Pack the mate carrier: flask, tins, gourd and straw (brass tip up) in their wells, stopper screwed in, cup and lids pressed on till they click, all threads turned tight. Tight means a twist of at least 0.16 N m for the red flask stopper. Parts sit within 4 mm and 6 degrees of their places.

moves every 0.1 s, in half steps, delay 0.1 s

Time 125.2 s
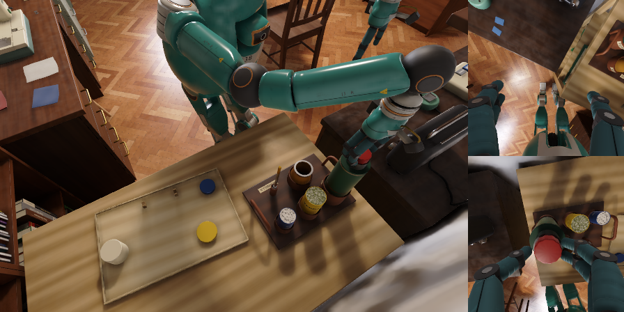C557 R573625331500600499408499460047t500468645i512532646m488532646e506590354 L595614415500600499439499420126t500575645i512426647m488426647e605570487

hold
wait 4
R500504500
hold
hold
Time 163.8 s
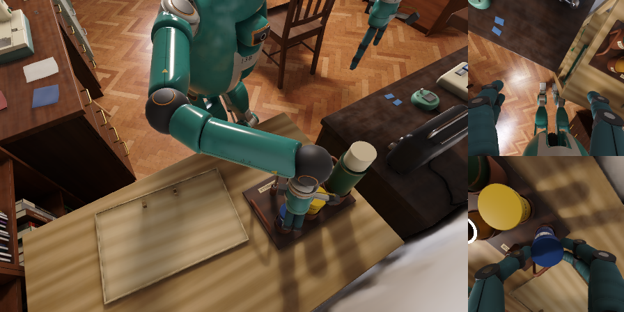C557 R531654305501600499480499402043t500470645i512530646m488532646e463593338 L595615415500600499439499420126t500575645i512426647m488426647e605570487

R502522502
R502528502
R502528504
R500522502
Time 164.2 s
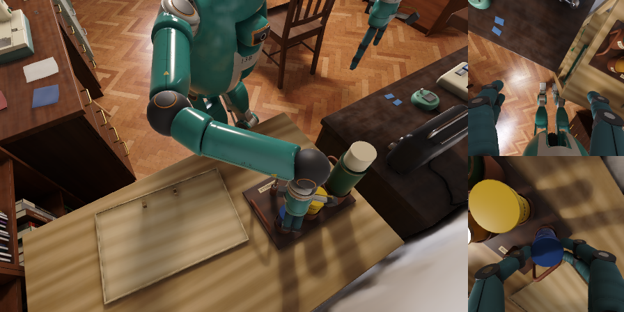C557 R531659306500600499480499402043t500470645i512530646m488532646e464595338 L595615415500600499439499420126t500575645i512426647m488426647e605570487

R500520500
R500518500
R500514500
R500508500
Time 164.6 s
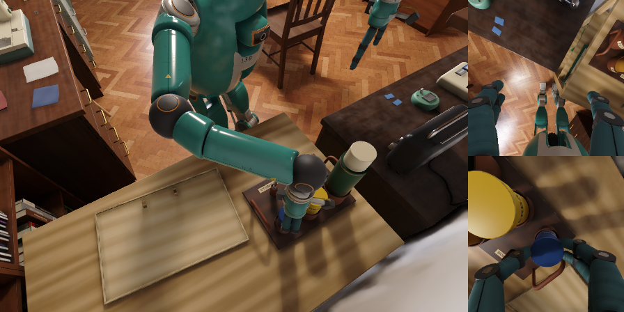C557 R531663306501600499480499402043t500470645i512530646m488531646e464597338 L595615415500600499439499420126t500575645i512426647m488426647e605570487

R498508500
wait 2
R500500498500500500500
hold
R500502500
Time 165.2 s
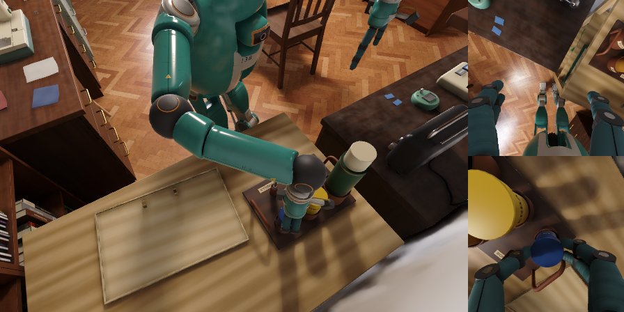C557 R532663306501600498480498402043t500470645i512530646m488531646e464597338 L595615415500600499439499420126t500575645i512426647m488426647e605570487

hold
hold
hold
R500500500
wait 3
Rt500512497i500491498m500490498
Rt500502500i500498500m500498500
Rt500499500i500501500m500501500
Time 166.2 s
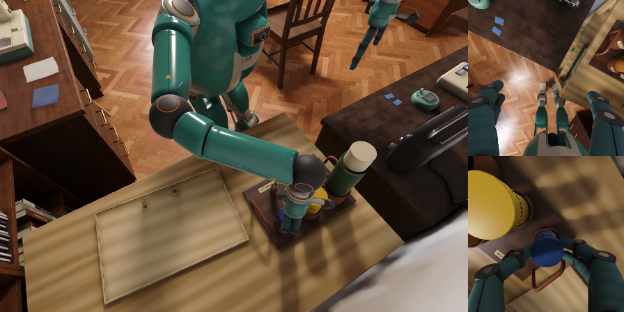C557 R532663306501600498480499402044t500470645i512530646m488532646e464597338 L595615415500600499439499420126t500575645i512426647m488426647e605570487

Rt500498500i500502500m500503500
Rt500497500i500503500m500504500
Rt500497500i500503500
Rt500497500m500501500
Ri500502500
R500496500t500498500i500502500
R500488500
